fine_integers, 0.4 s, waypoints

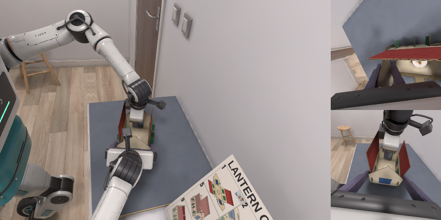R 485 -4 81, 18 75 -63, 97 -24 0, 121. L 517 171 51, 4 42 -90, -22 -88 -42, 33. Camera 412 -449 679, 26 70 -67, 96 -24 13
48519,-380,8060,-19203,-15107,-9085,12080,51750,17136,5104,-26836,3094,147,3301

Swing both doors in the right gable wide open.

48472,-474,7663,-19331,-15127,-8989,11407,52448,14237,13816,-27173,3495,-687,3299
